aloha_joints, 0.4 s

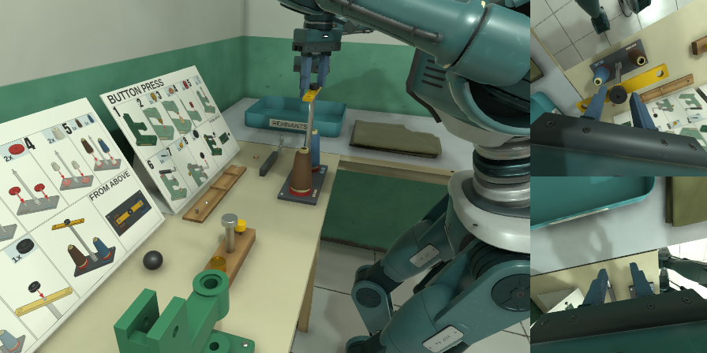R joints 113 74 -118 104 -85 83 -62, 420 -399 180, 0 0 -100, -100 -1 0, 39. L joints 107 -5 -90 85 -73 90 51, 367 -118 276, 0 0 -100, 63 78 0, 40. Torso joints 416. Base. Camera 236 730 445, 25 -86 -45, -96 -29 3
[1.865, -0.085, -1.577, 1.475, -1.276, 1.564, 0.883, 0.36, 1.979, 1.290, -2.063, 1.816, -1.490, 1.452, -1.090, 0.35, 0.416, 0.000, 0.000, 0.000]

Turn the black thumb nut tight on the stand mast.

[1.943, -0.089, -1.659, 1.477, -1.191, 1.489, 1.707, 0.36, 1.979, 1.290, -2.062, 1.816, -1.489, 1.453, -1.090, 0.35, 0.415, 0.000, 0.000, 0.000]
